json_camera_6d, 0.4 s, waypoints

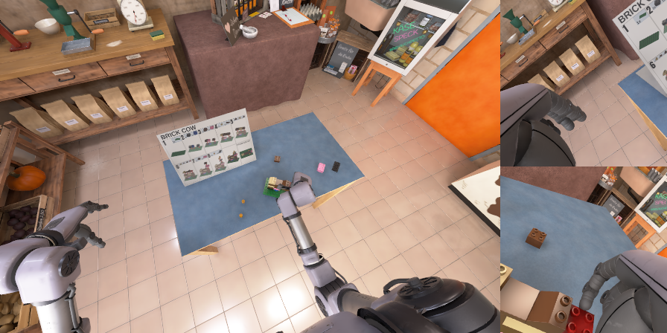R 207 94 804, -4 45 89, 41 -81 42, 15, tips 15 25 108, 23 66 110, 5 45 64, -12 42 57, -28 39 53. L -457 180 510, 0 47 88, 39 81 -43, 96, tips 15 12 123, 26 -105 124, 5 -106 125, -16 -106 122, -40 -102 103. Base. Head -23 62. Camera 842, 0 -47 -88
{"right": {"position": [0.207, 0.094, 0.804], "rotation": [-0.910, -0.386, 0.150, 0.412, -0.807, 0.423], "gripper": 0.015, "thumb": [0.015, 0.025, 0.108], "index": [0.023, 0.066, 0.110], "middle": [0.005, 0.045, 0.064], "ring": [-0.012, 0.042, 0.057], "little": [-0.028, 0.039, 0.053]}, "left": {"position": [-0.457, 0.180, 0.510], "rotation": [0.921, -0.344, 0.182, 0.389, 0.814, -0.431], "gripper": 0.096, "thumb": [0.015, 0.012, 0.123], "index": [0.026, -0.105, 0.124], "middle": [0.005, -0.106, 0.125], "ring": [-0.016, -0.106, 0.122], "little": [-0.040, -0.102, 0.103]}, "base": [0.000, 0.000, 0.000], "head": [-0.399, 1.083]}

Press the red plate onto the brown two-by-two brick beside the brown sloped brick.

{"right": {"position": [0.207, 0.096, 0.806], "rotation": [-0.910, -0.387, 0.151, 0.413, -0.806, 0.424], "gripper": 0.000, "thumb": [0.016, 0.032, 0.106], "index": [0.022, 0.056, 0.105], "middle": [0.005, 0.045, 0.064], "ring": [-0.012, 0.042, 0.057], "little": [-0.027, 0.039, 0.052]}, "left": {"position": [-0.457, 0.180, 0.510], "rotation": [0.921, -0.344, 0.182, 0.389, 0.814, -0.432], "gripper": 0.096, "thumb": [0.015, 0.012, 0.123], "index": [0.026, -0.105, 0.124], "middle": [0.005, -0.106, 0.125], "ring": [-0.016, -0.106, 0.122], "little": [-0.040, -0.102, 0.103]}, "base": [0.000, 0.000, 0.000], "head": [-0.397, 1.083]}
